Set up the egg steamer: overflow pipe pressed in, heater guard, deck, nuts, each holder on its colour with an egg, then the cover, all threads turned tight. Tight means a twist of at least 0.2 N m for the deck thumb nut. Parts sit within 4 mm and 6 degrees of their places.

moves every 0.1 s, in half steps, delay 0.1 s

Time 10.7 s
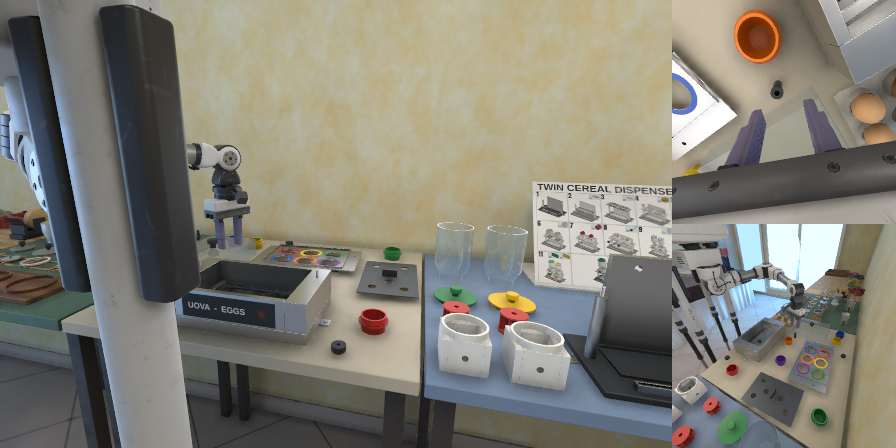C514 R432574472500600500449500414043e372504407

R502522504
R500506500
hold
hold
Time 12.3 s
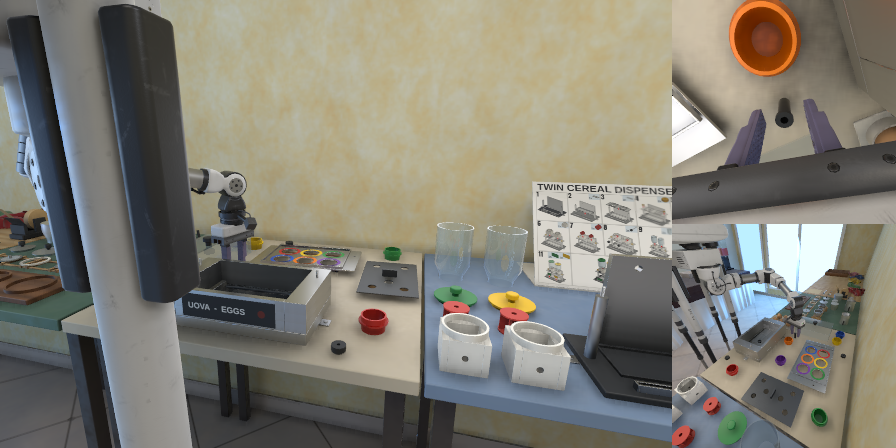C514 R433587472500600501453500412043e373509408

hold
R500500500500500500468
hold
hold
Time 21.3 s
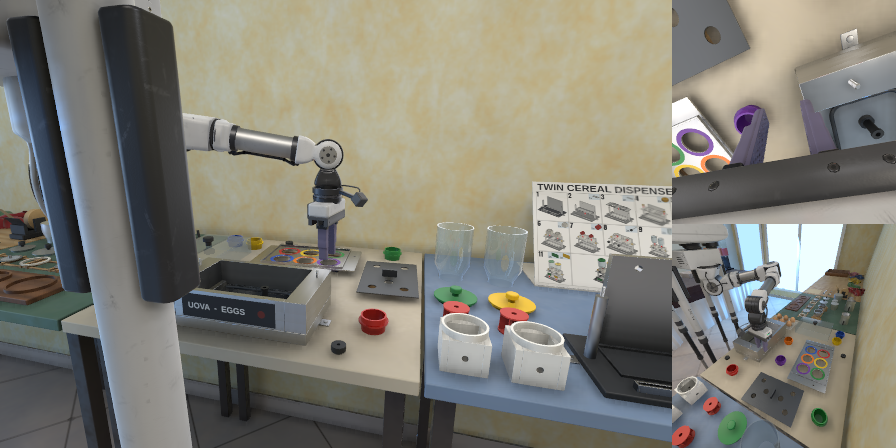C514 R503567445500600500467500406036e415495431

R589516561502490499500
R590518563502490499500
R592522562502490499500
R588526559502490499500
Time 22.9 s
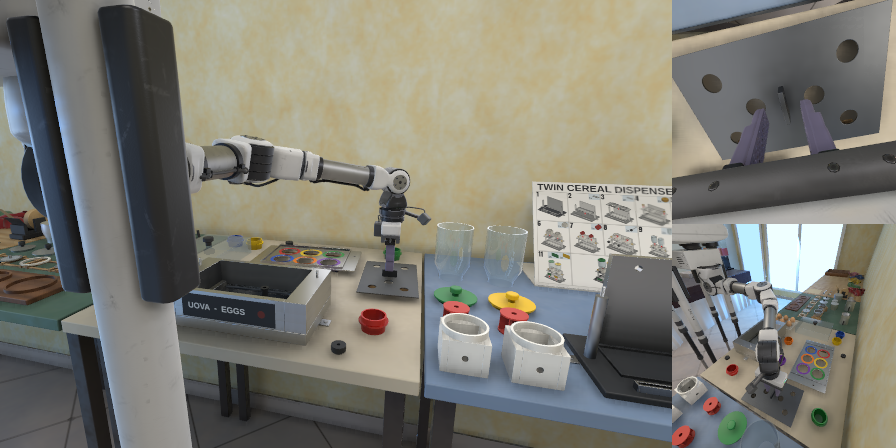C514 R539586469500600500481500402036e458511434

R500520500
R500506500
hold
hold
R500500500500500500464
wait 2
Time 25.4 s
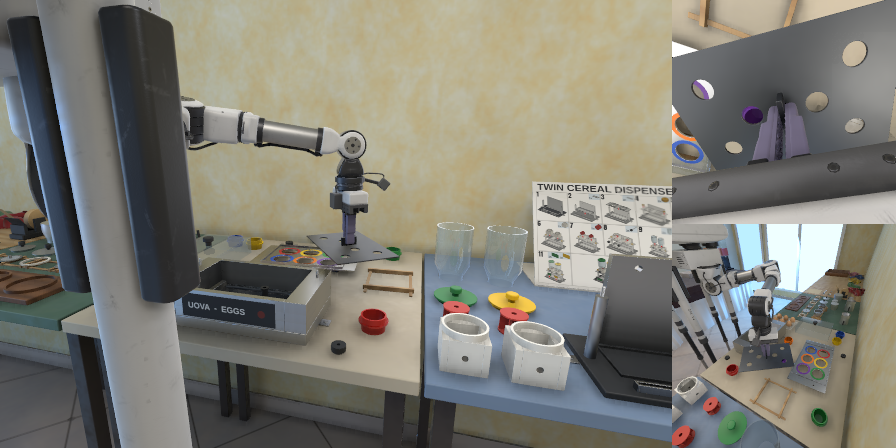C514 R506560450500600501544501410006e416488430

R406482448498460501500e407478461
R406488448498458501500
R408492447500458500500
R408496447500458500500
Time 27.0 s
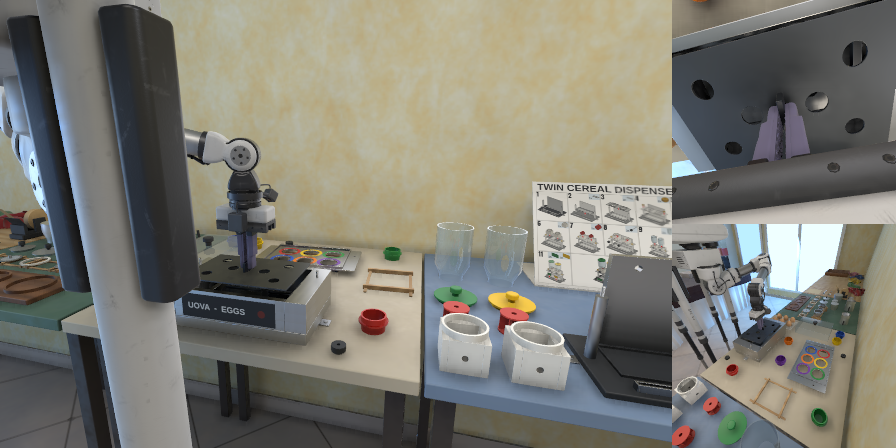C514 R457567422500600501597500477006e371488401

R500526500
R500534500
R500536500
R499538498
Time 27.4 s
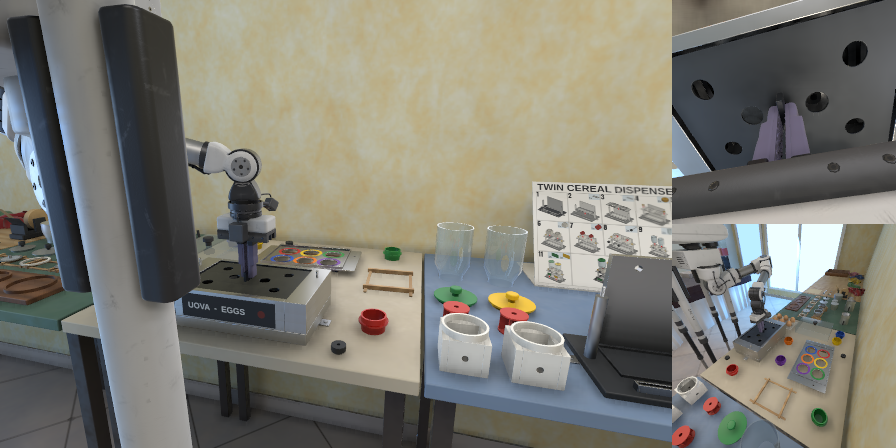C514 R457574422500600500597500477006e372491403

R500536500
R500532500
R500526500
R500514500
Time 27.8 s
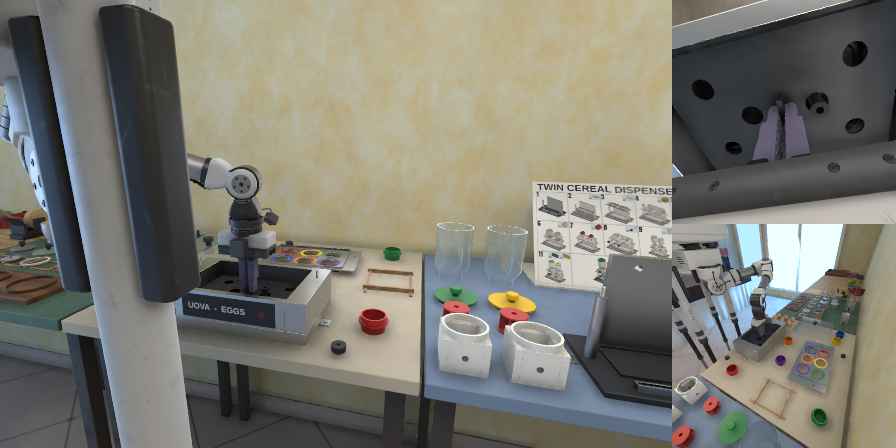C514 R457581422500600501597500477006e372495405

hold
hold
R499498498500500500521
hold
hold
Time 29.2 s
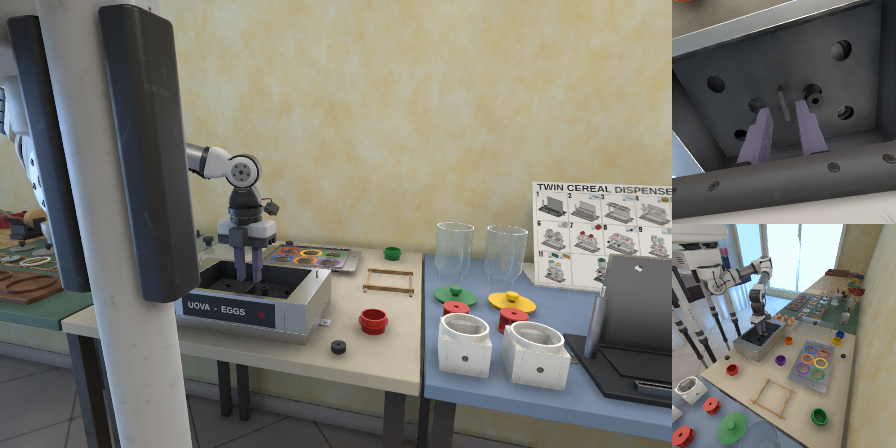C514 R457571424500600501596500471027e372490403

R522472570500542500500
R527484588498546501500
R529492596500548500500
R529500598500546500500
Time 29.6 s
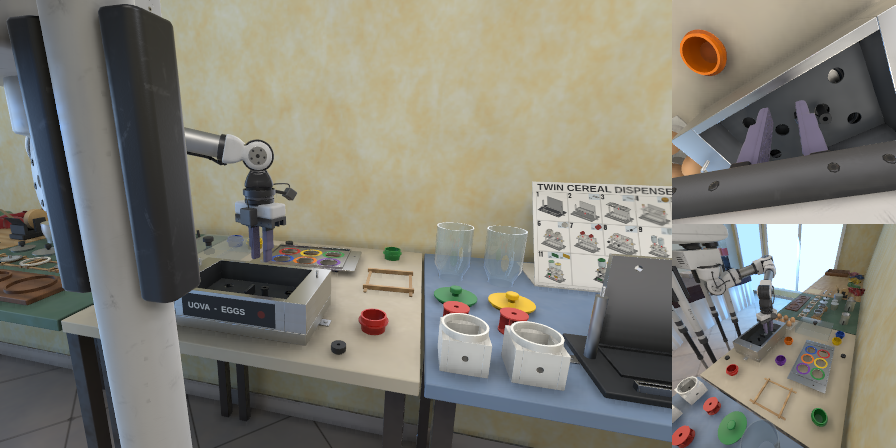C514 R462567441500600500580500440027e379491411

R528504599501544502500
R528508599503542501500
R528512599502542499500
R527514597502542499500
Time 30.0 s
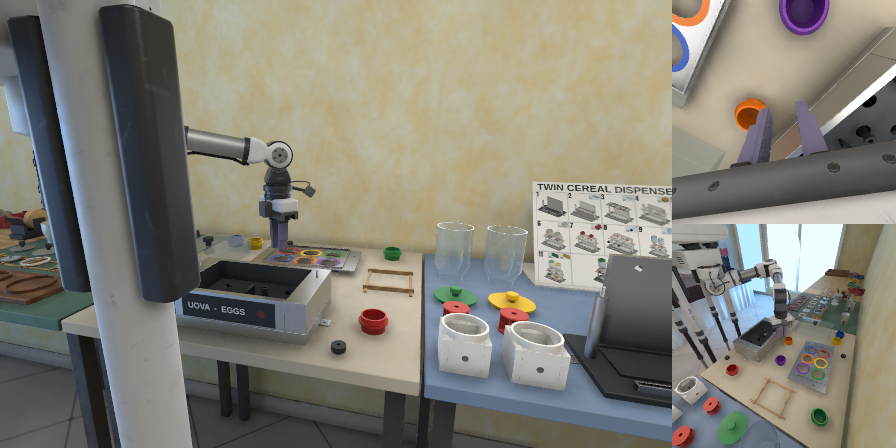C514 R468568463500600500557500418027e390496420

R529516596500542500500
R529518598500542500500
R529522598502542499500
R527526597503544501500
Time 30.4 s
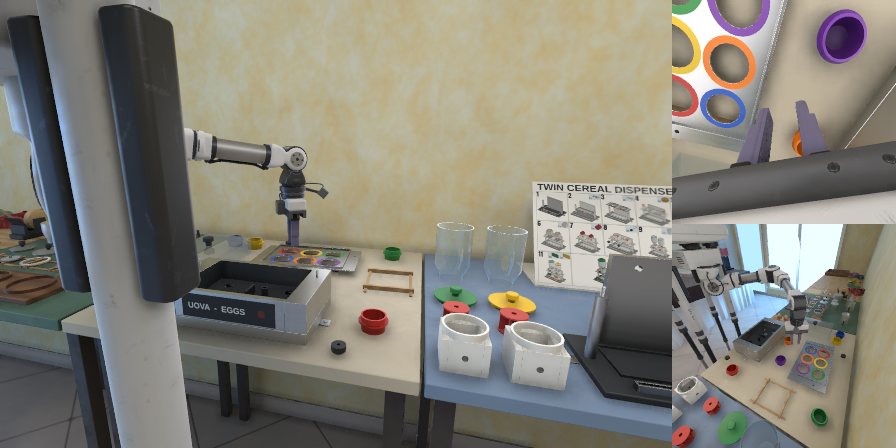C514 R474572484500600499528499404027e404502429

R525530593503544501500
R525534589503544501500
R522538579502544499500
R516538555502538499500
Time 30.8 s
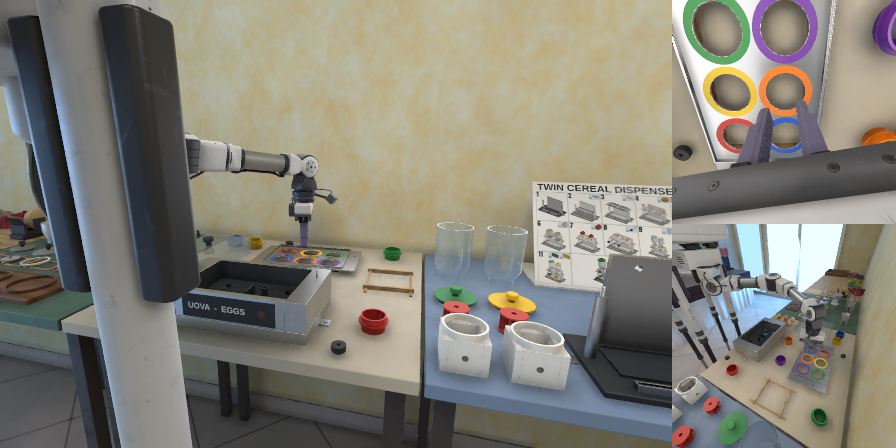C514 R480579503500600499495499400027e423510434

R508534532503528501500
R503520514503514501500
hold
hold
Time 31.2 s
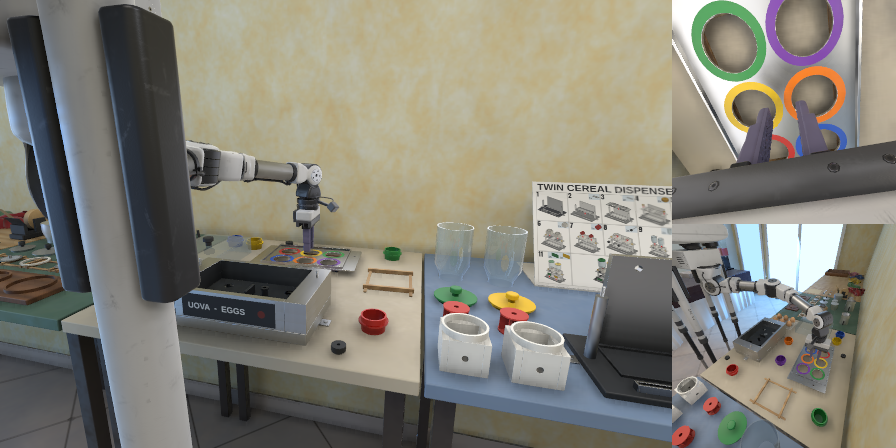C514 R481584507500600500482500402027e428513435

hold
R498510501500500500512
R498520501
R501526502
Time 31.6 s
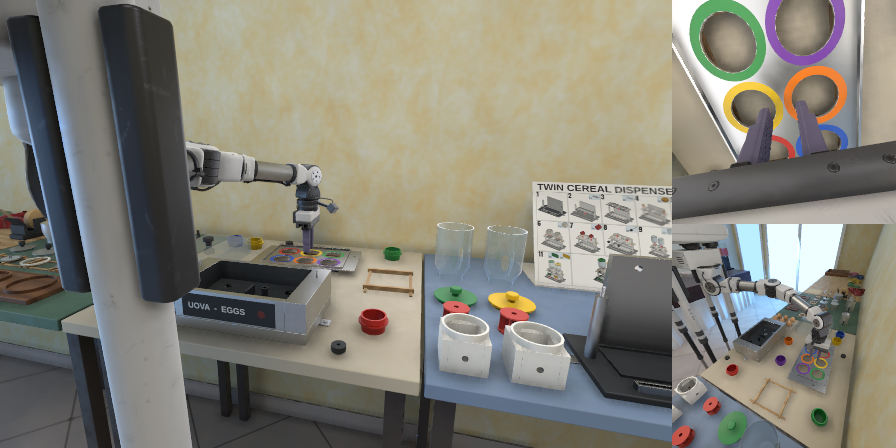C514 R480586507500600500482500402027e428514435

R501526502
R500524500
R500522500
R500514500
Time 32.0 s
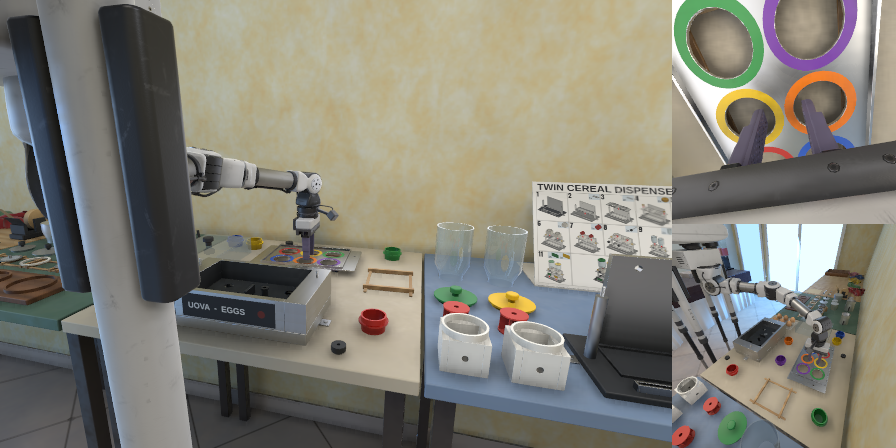C514 R480591507500600500482500402039e429517435

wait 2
R500498500500500500462
hold
R500500500
hold
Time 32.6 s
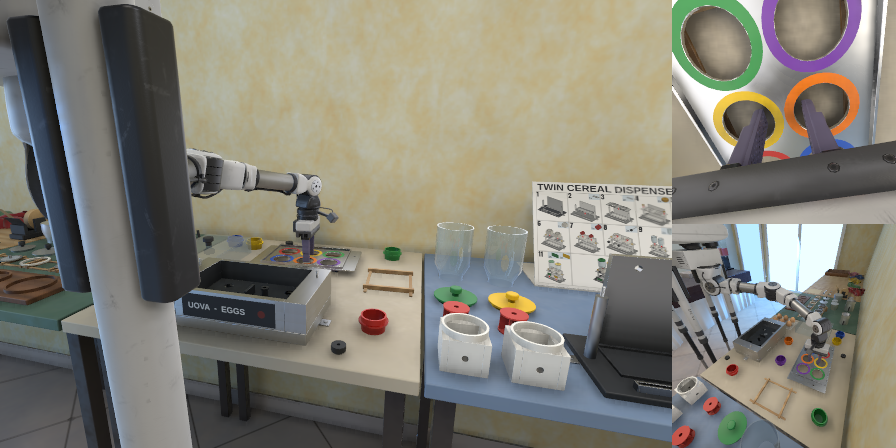C514 R480592507500600500482500402039e429517435

hold
hold
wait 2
R500496500
R499478498
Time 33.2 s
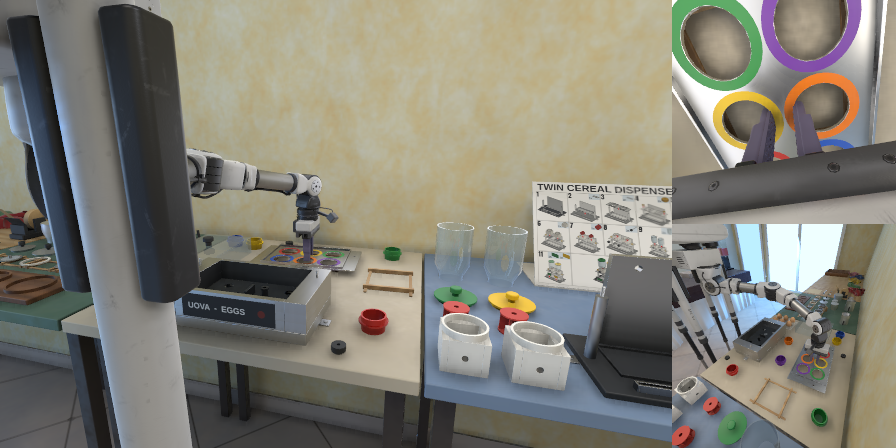C514 R480592507500600500482500402020e429517435

R499456494
R493434474502502499500
R483422448
R477428426500502500500
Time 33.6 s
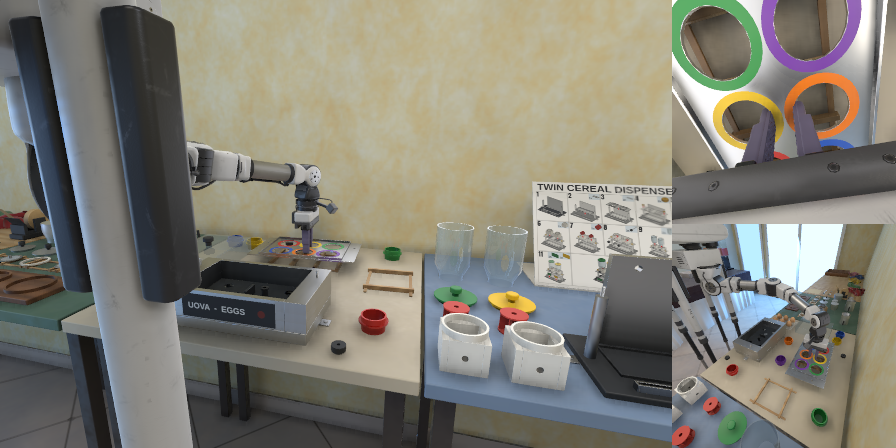C514 R479580502500600501481501402020e420510434

R474442414
R472454406
R471460404498502501500
R471466400e427478464
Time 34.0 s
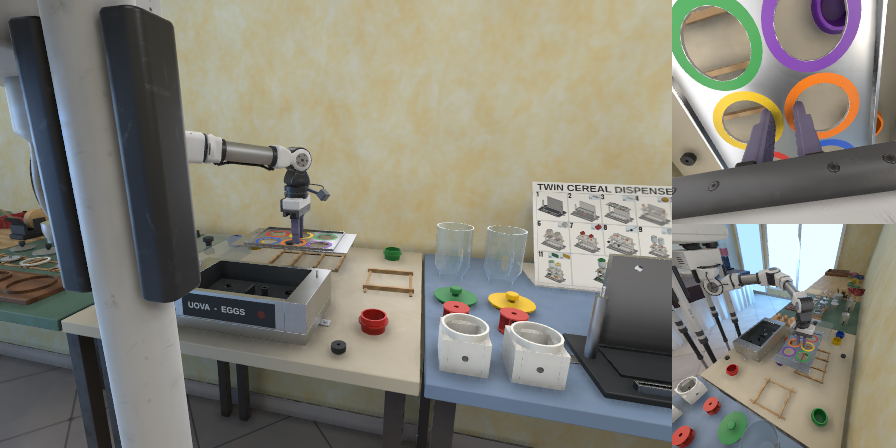C514 R473570482500600501480501402020e402501427

R471470400497502499500e433482463
R471474400
R470476398
R470480398500502500500
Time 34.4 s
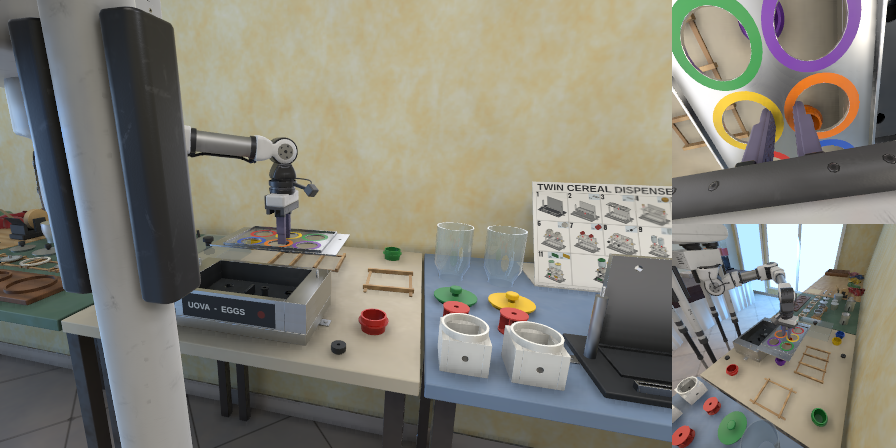C514 R467564460500600501480501402020e387496419

R470484398
R472486397498502501500
R470490398
R472498401497502499500
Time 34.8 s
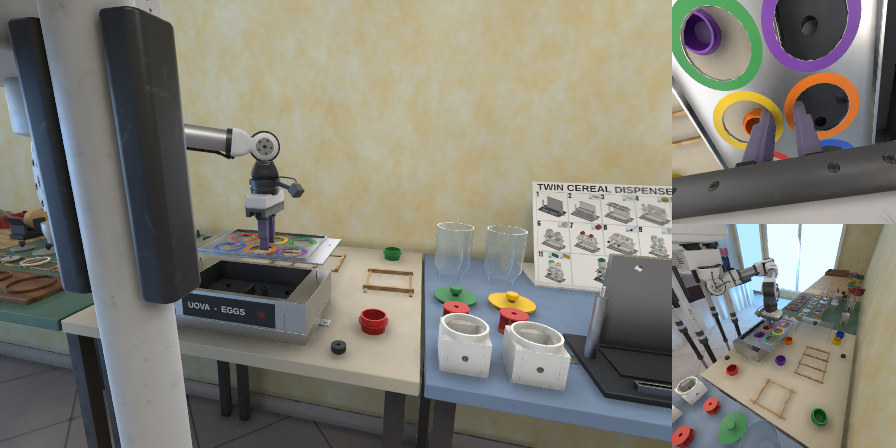C514 R461562438500600501478501402020e376492408

R474506409
R482512432500502500500
R489516458500502500500
R494510480
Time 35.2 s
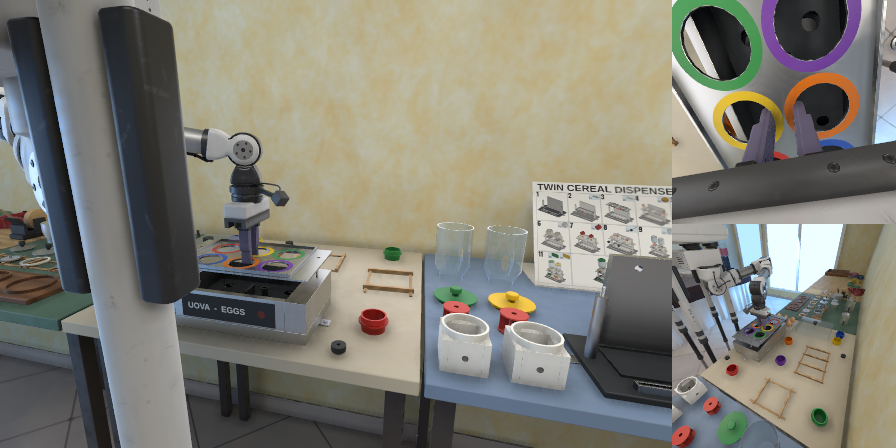C514 R457565423500600501477501403020e370492402

R499502494
hold
hold
R500498500
R500502500
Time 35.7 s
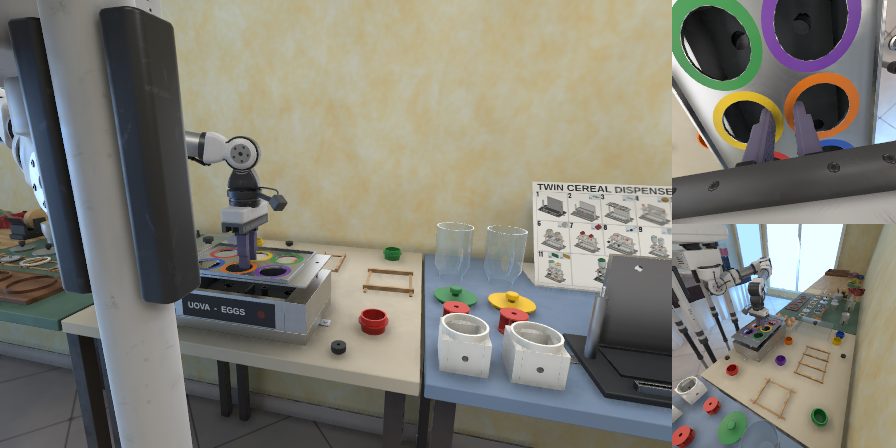C514 R456566422500600500477500403020e370493402

R500506500
R500508500
R500508500
R499508498
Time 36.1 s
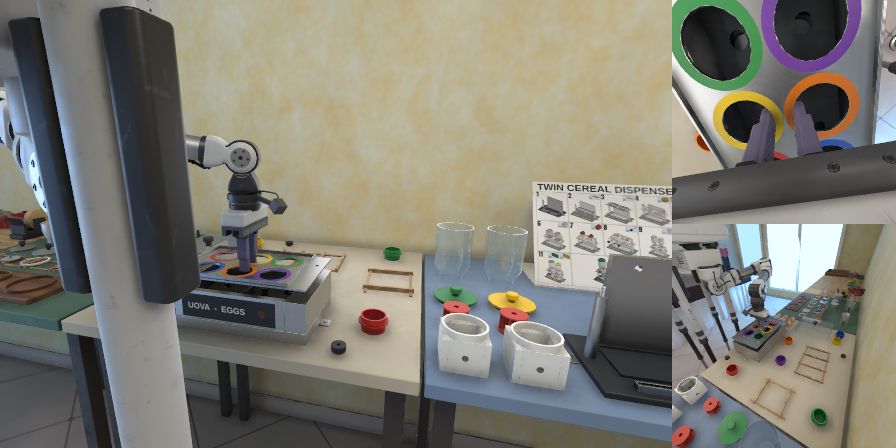C514 R456568422500600500477500403020e370494402

R500508500
R500508500
R500508500
R500508500
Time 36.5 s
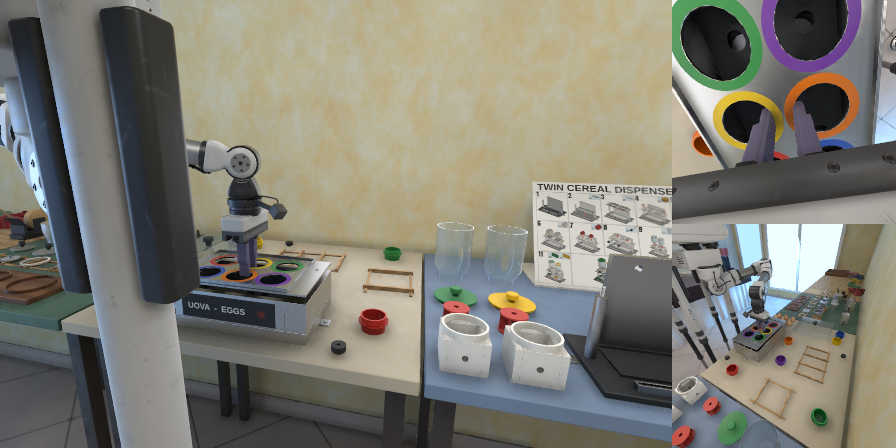C514 R456571422500600500477500403020e370495402

R500508500
R500508500
R499506498
R499506498
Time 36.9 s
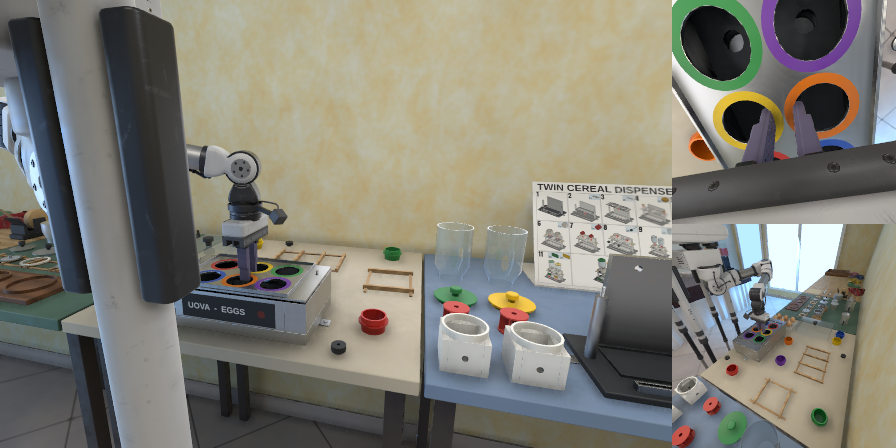C514 R456573422500600500477500403020e370496403

hold
R500496500
hold
hold
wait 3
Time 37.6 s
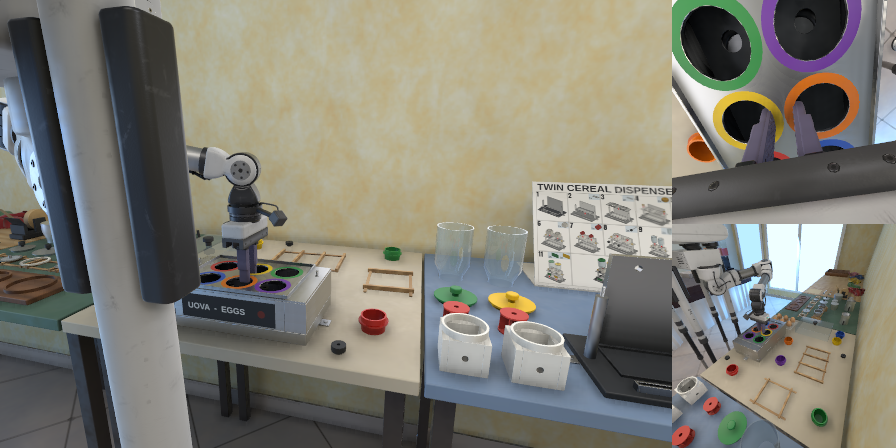C514 R456573422500600500477500403020e370496403

R500498500500500500525
R500500500
hold
hold
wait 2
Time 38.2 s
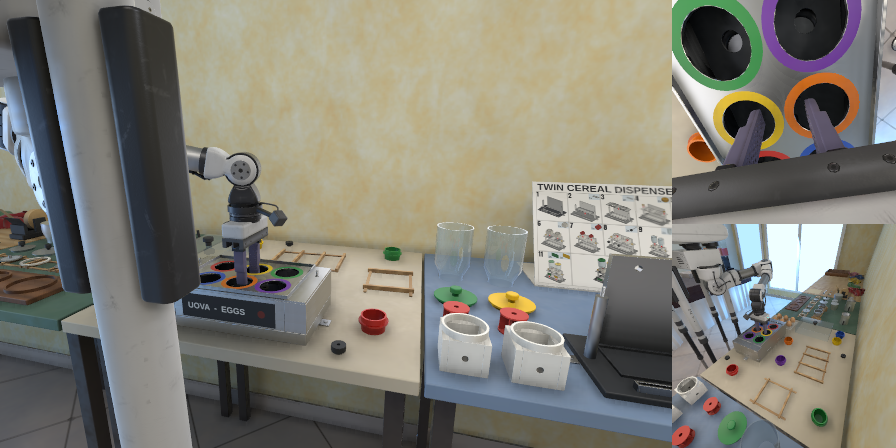C514 R456573422500600500477500403045e370496403

hold
R500488500
R502468499
R504450495500488500500
R511442492500470500500
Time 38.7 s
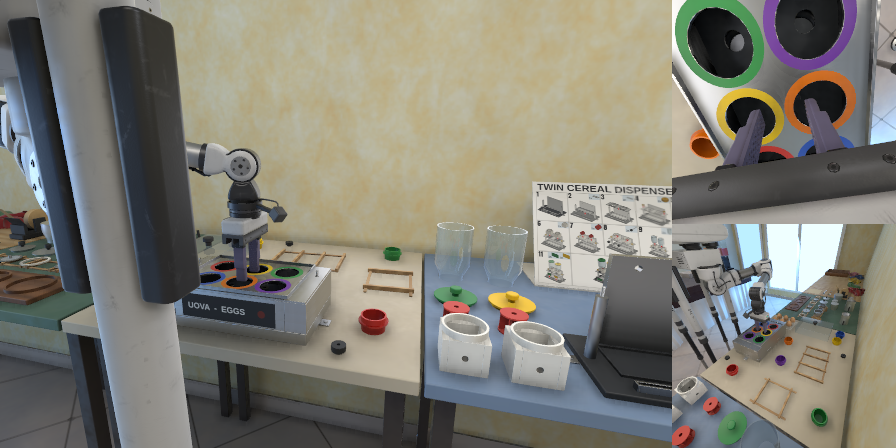C514 R457569422500600500478500402045e370493402

R525448482500452500500
R540460472500438500500
R551470464500430500500
R557478458500428500500e551466536
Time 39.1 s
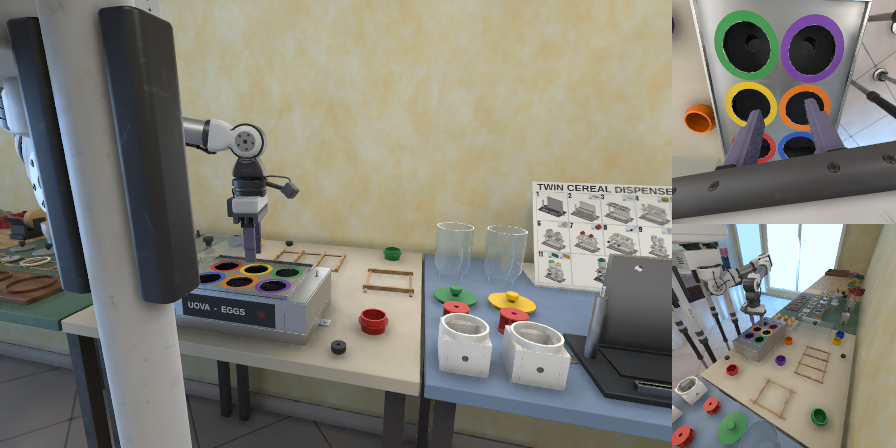C514 R463558417500600501517501401045e376484405

R562486455500428500500e556494549
R564490454500428500500e561496551
R566496453499426498500e569504552
R565502452500426500500e576504553
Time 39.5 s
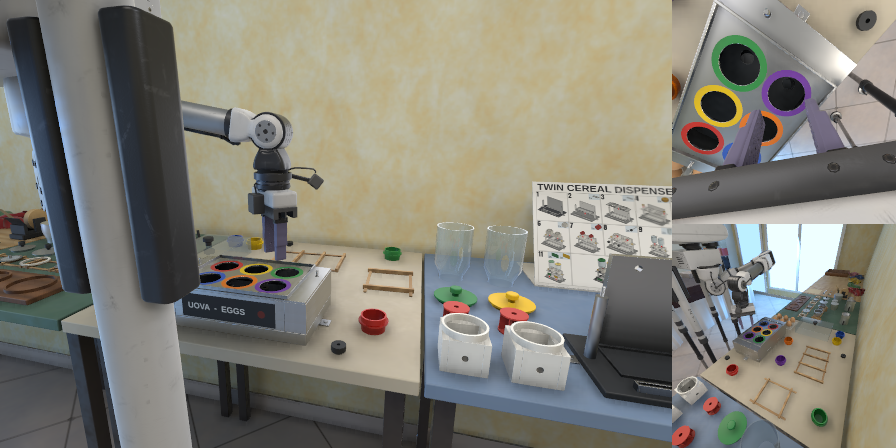C514 R477555408500600501566501425045e390483416

R565508452500426500500e585498548
R566514453500426500500e589510548
R564522454499428498500e590512541
R561534456499428498500e593498530
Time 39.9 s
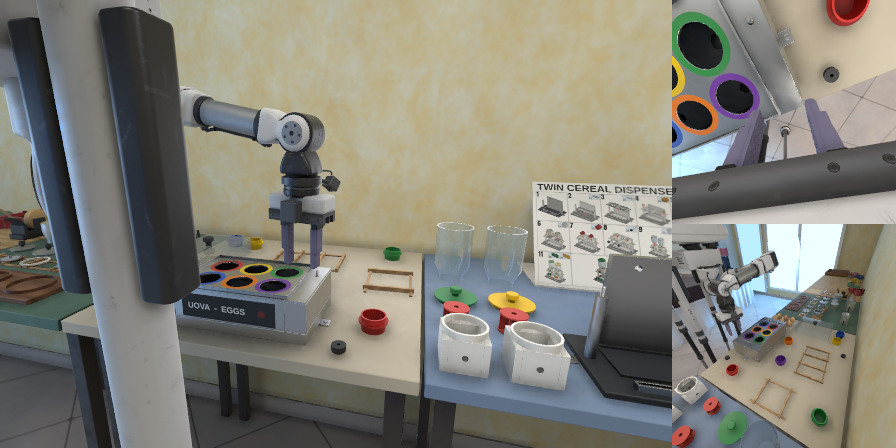C514 R491557397499600500596501471045e410484427

R556548461502426499500e596496523
R553562463502428499500e595508522
R540574472500438500500
R523584483499452498500
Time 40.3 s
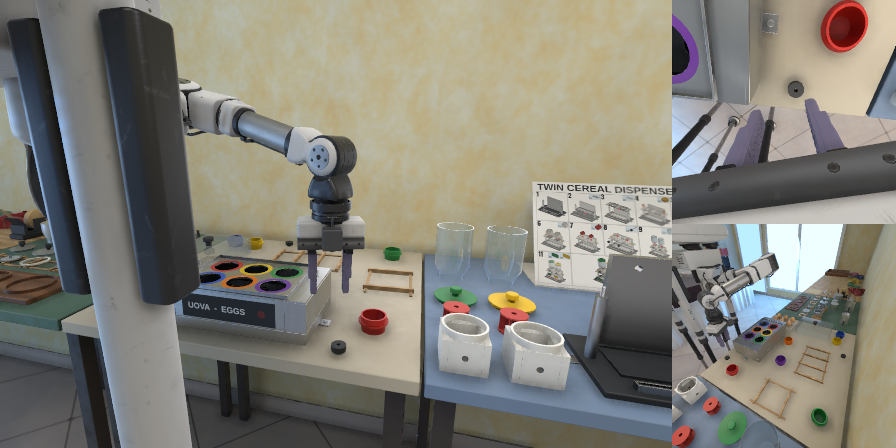C514 R503569389500600500597500523045e430485431

R510576493499470498500
R504556498
R500534500
R500512500502500499500
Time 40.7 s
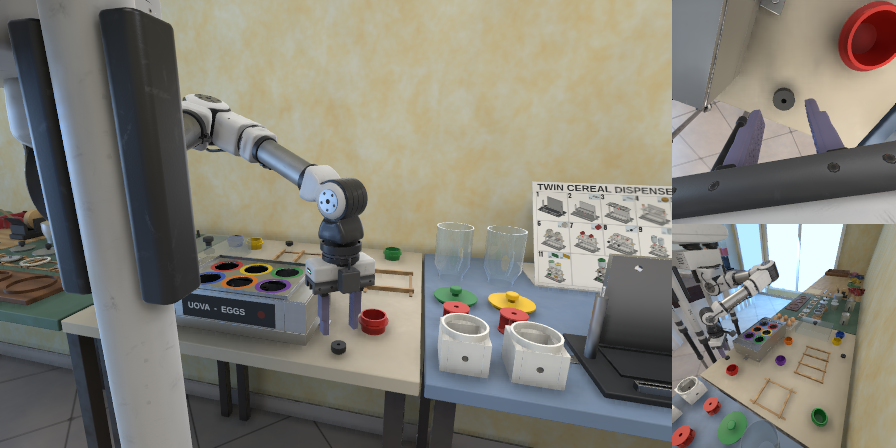C514 R505584387500600500591500541045e436492434

hold
R500498500500500500500
hold
R500508500
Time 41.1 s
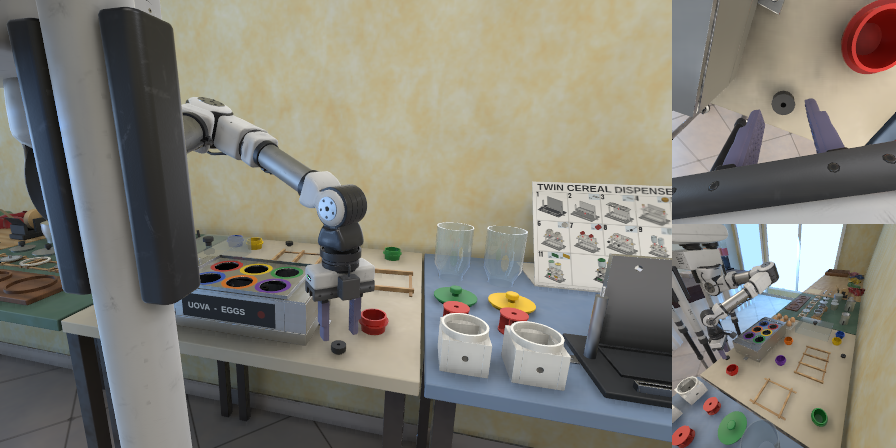C514 R505585387500600500591500541045e436492434

R500520500
R500526500
R498526501
R500518500
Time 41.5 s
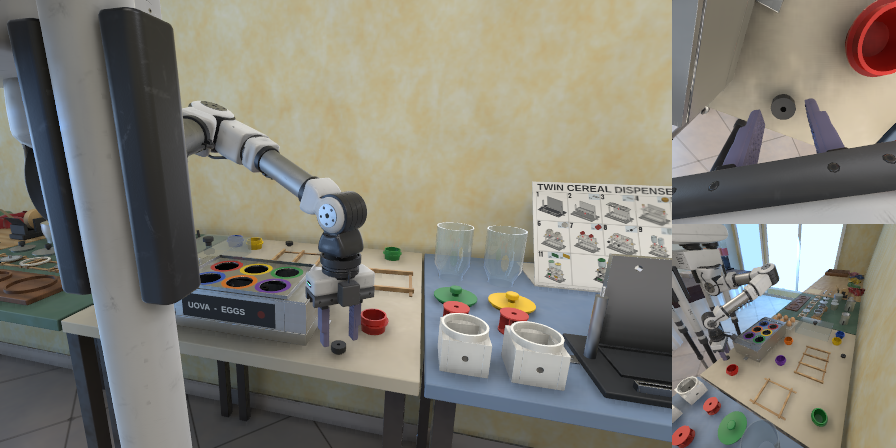C514 R505589387500600500591500541045e437495434

R500508500
hold
hold
R500500500500500500460
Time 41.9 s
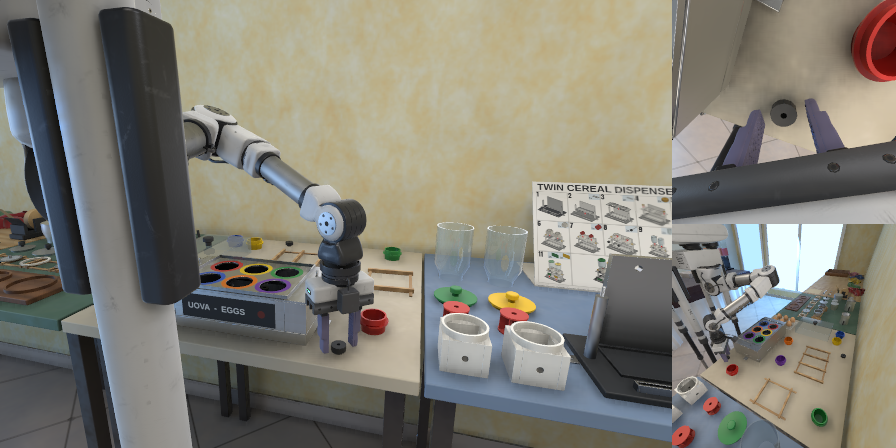C514 R505591387500600500591500541045e437496434

R500500500500500500460
R500500500500500500460
R500500500500500500460
R500500500500500500472
hold
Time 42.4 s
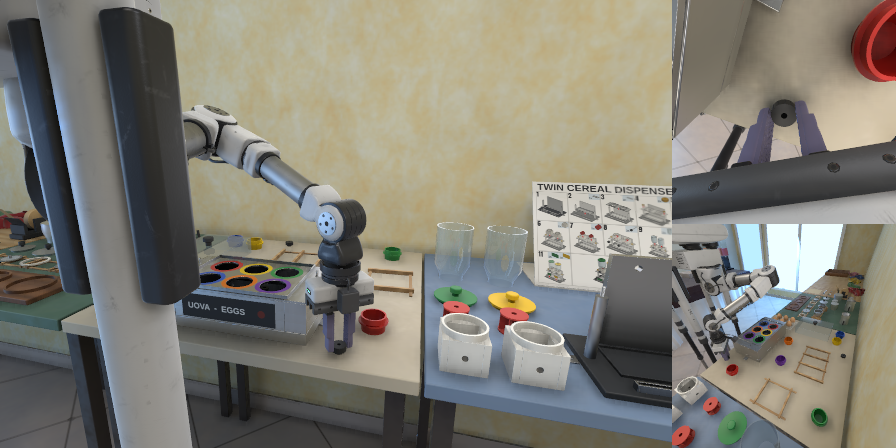C514 R505591387500600500591500541025e437496434

hold
R500486500
R499464503500496500500
R497440511500490500500
R492420523500484500500
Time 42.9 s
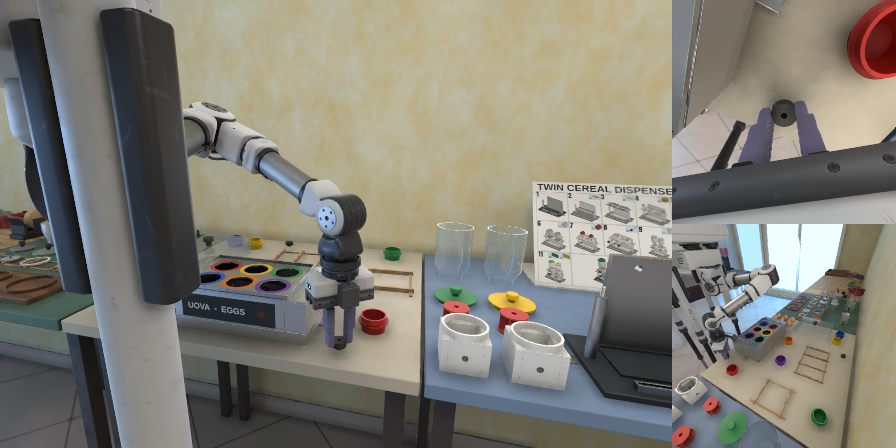C514 R505585388500600500590500543025e434491433

R485414540500476500500
R481418558500470500500
R476430574498464501500
R473444585498462501500
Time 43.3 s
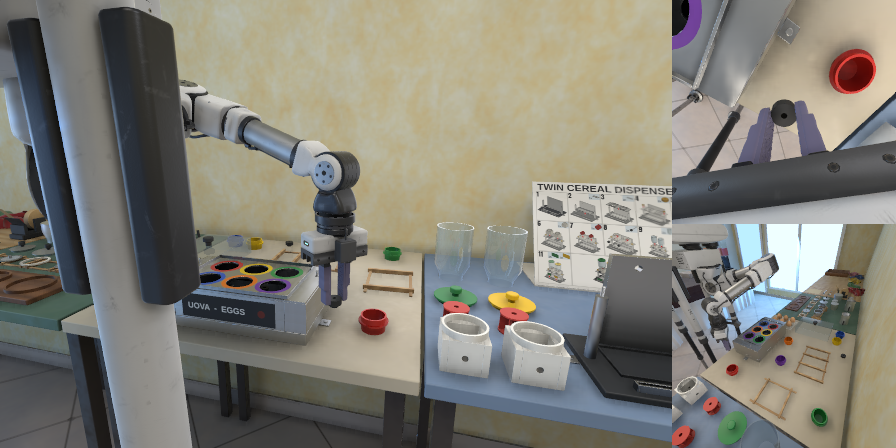C514 R502567398500600500580499559025e419481428

R471462590501460502500
R469478591501458502500
R475496577501460502500
R483512552502468499500e482510496
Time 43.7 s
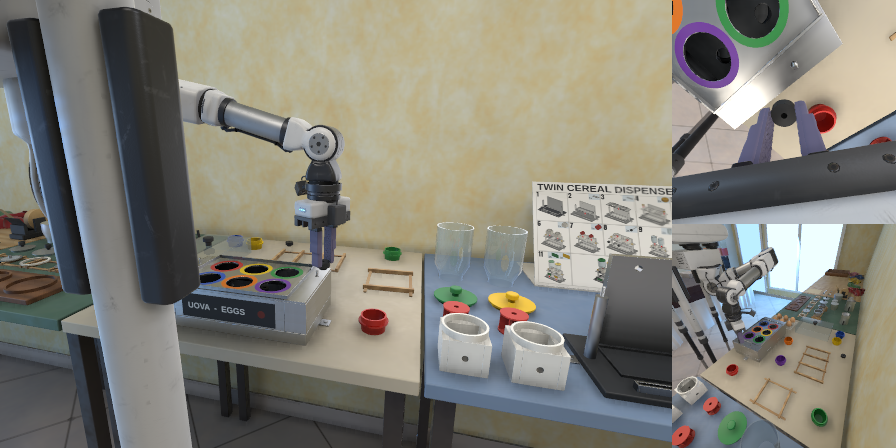C514 R495560417500600500558501581025e408479424

R490514528502480499500
R497508511
hold
hold
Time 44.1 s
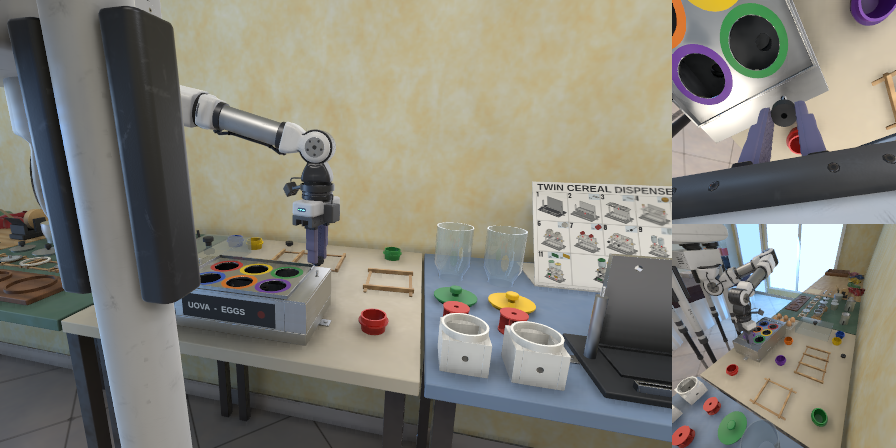C514 R493562423500600500548500588025e407480424

hold
R499502498
R500506500
R500510500
R500512500
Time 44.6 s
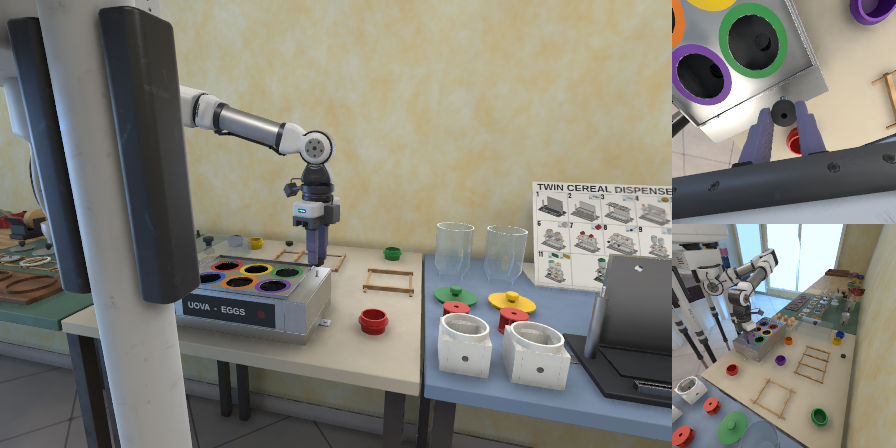C514 R493563422500600500548500588025e407481424

R500512500
R500512500
R500512500
R500512500
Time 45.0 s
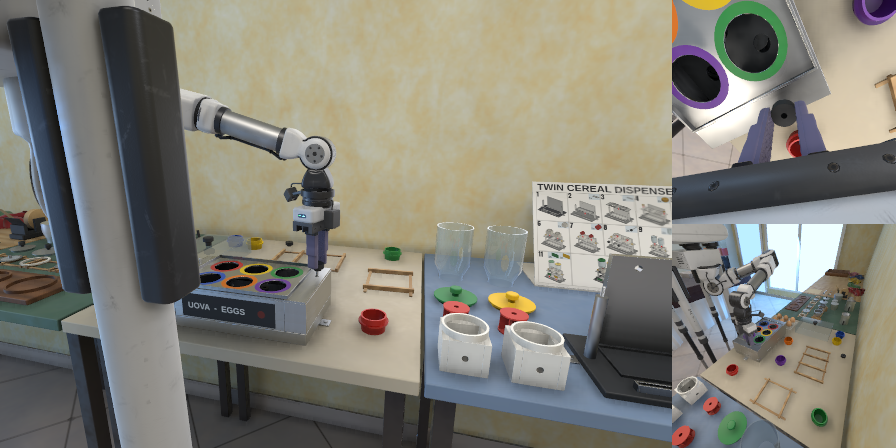C514 R493565422500600500548500588025e407482425

R502514499
R502510499
R500506500
R500500500
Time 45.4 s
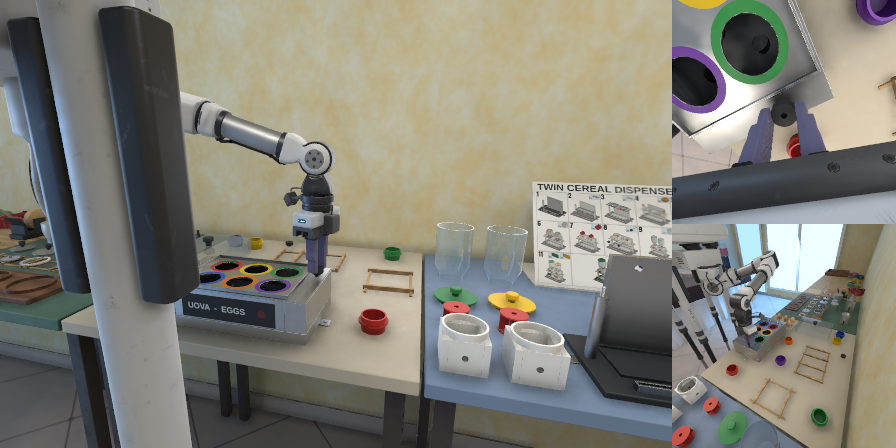C514 R493568422500600500548500588025e407482425

hold
hold
hold
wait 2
R503500501500548500500
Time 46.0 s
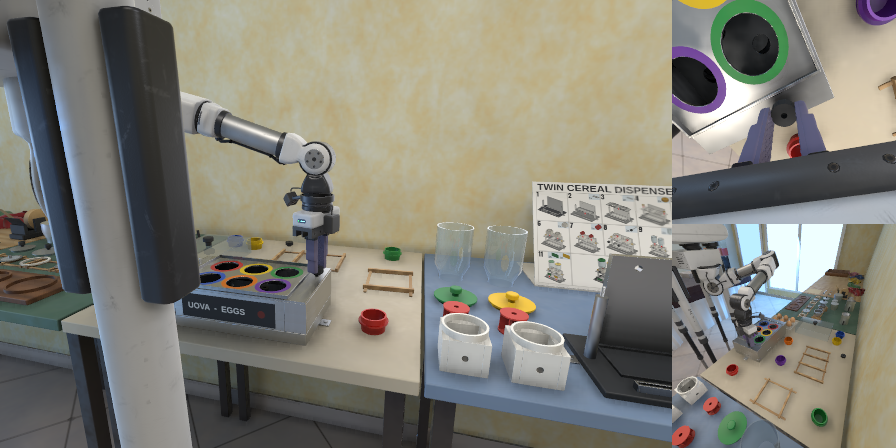C514 R493568422500600500548500588025e407482425

R503500501499598498500
R503500501499614498500
R503500501500616500500
R503500501500616500500
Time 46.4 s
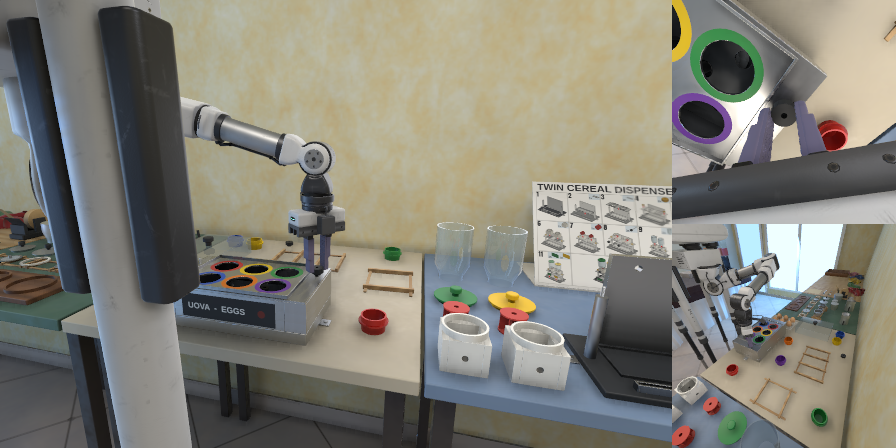C514 R493568422500600500592500538025e406487426

R503500501500616500500
R502500499500616500500
R502500499500616500500
R502500499500616500500
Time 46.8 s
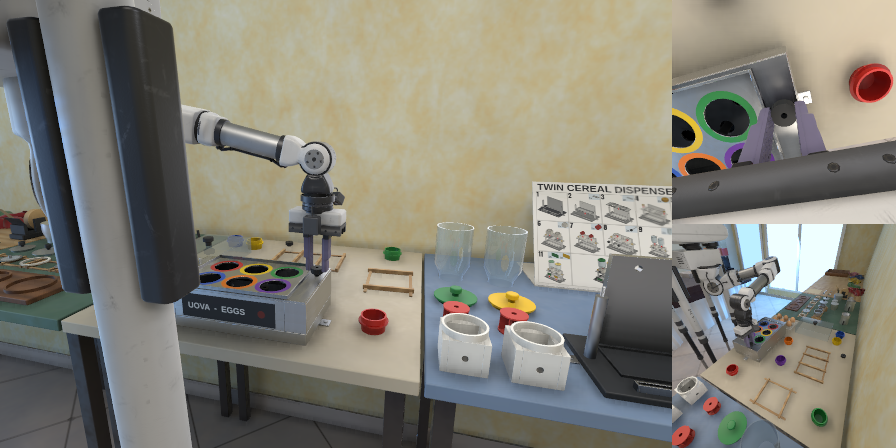C514 R493568422500600500588500453025e406490427

R502500499500616500500e496526505
R502500499498616501500
R502500499498616501500
R502500499499616498500
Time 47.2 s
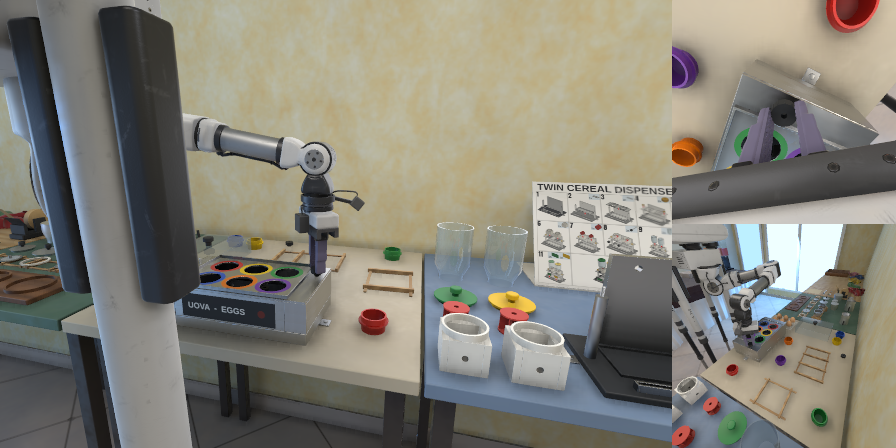C514 R493568422499600500521501402025e405495428

R502500499499616498500
R502500499497618499500
R502500499498618501500
R500500500500616500500
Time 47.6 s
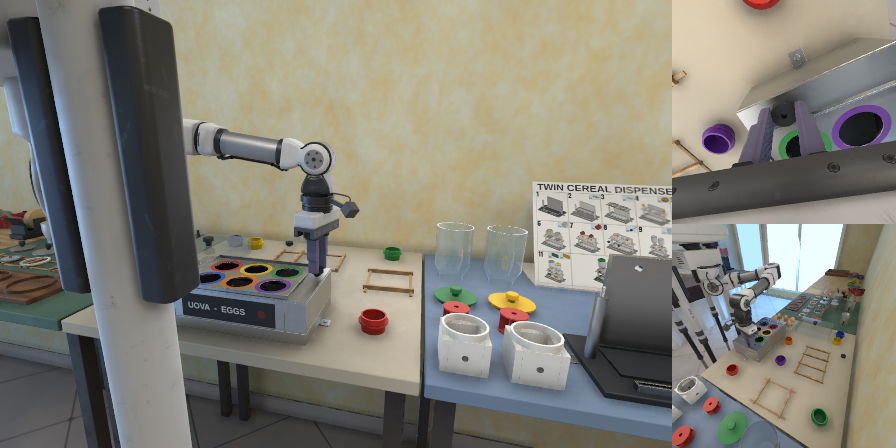C514 R493568422500600500438500422024e404498428

R500500500500616500500
R500500500500616500500
R501500502500616500500
R501500502500616500500
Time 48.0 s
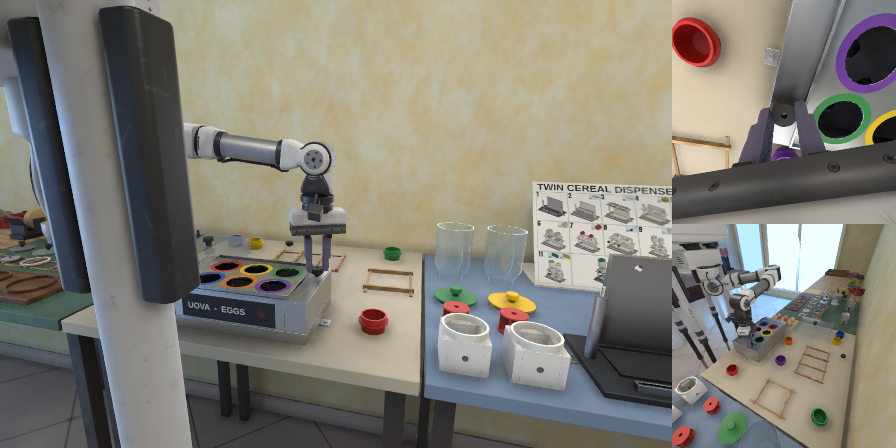C514 R493568422500600500400500497024e404500428

R501500502500616500500
R501500502500616500500
R503500501500614500500e496516502
R503500501500614500500
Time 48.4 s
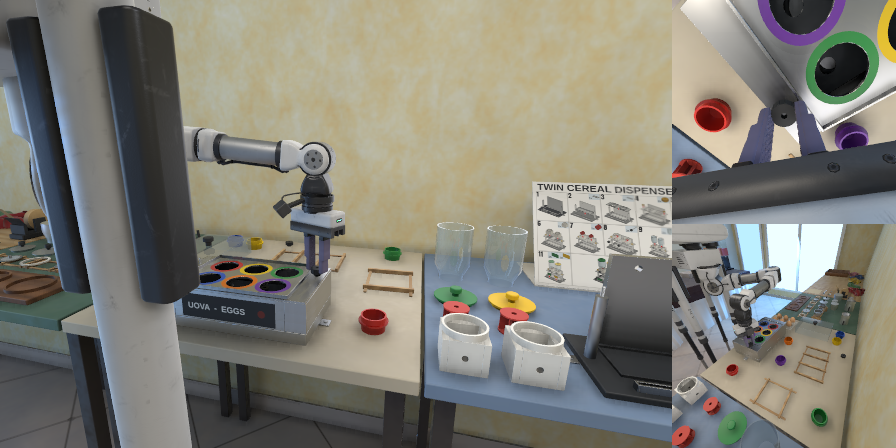C514 R493568422500600500434500575024e404502428

R503500501500608500500
R503500501499568498500
R503500501499524498500
hold
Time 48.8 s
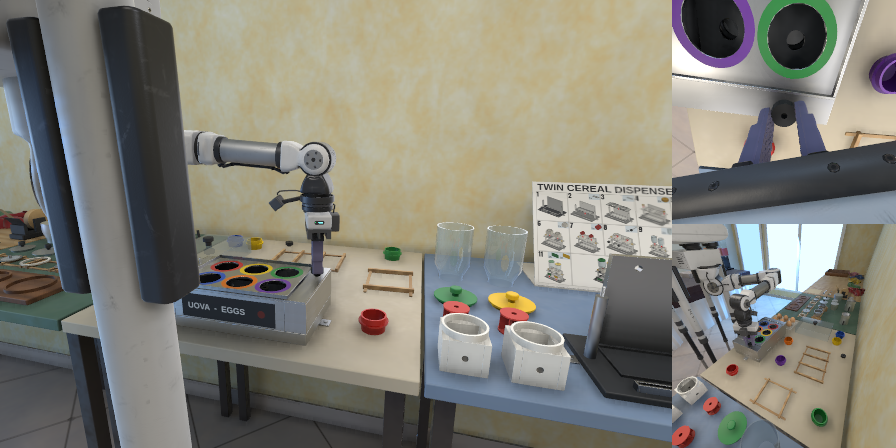C514 R493568422500600500490500599024e404504428

hold
R500500500500500500500
hold
hold
hold
R500500500500500500511
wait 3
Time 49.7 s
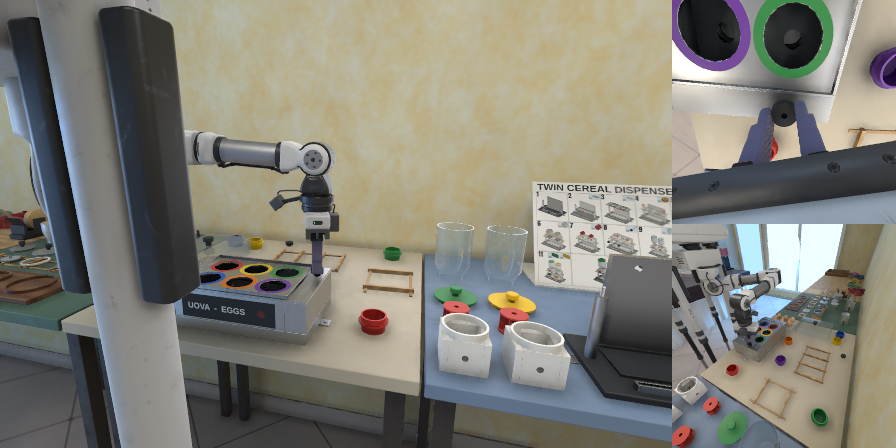C514 R493568422500600501491499600024e404503428

hold
hold
R500500500500480500500
R502500499500436500500
